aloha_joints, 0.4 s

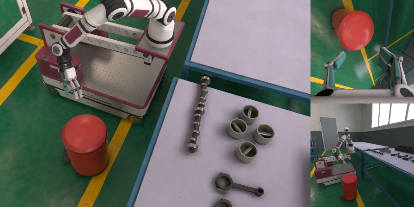R joints 112 56 -28 89 73 60 -70, 84 -550 575, 37 -43 -82, 84 -22 49, 90. Torso joints 124. Camera 698 -1299 1807, -13 57 -81, 94 34 9
[1.962, 0.985, -0.481, 1.553, 1.281, 1.053, -1.224, 0.75, 0.124]

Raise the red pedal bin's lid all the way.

[2.112, 1.285, -0.405, 1.202, 1.396, 1.124, -0.837, 0.72, 0.124]
